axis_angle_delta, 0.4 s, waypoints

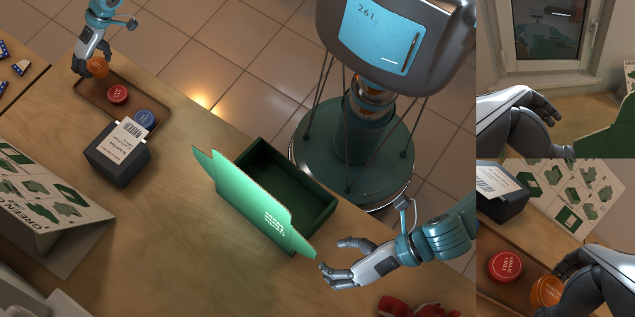R 528 -588 66, -3 0 -100, 98 -17 -3, 50, tips 15 13 124, 21 78 125, 4 78 126. L 644 209 242, 2 -71 -71, -100 -3 0, 44, tips 15 -18 124, 21 -77 126, 4 -76 125. Base. Camera 992 265 1382, -32 -27 -91, -60 80 -2

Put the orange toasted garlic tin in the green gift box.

right position: -0.8 14.9 2.9; rotation: 0.26 -0.03 0.96 0.5; gripper: 3.5; thumb: 0.1 1.7 -0.2; index: 0.0 -1.0 -0.1; middle: 0.0 -0.6 -0.1
left position: 0.0 0.0 0.0; gripper: 4.4; thumb: 0.0 0.0 0.0; index: 0.0 0.0 0.0; middle: 0.0 0.0 0.0
base: 0.0 0.0 0.0
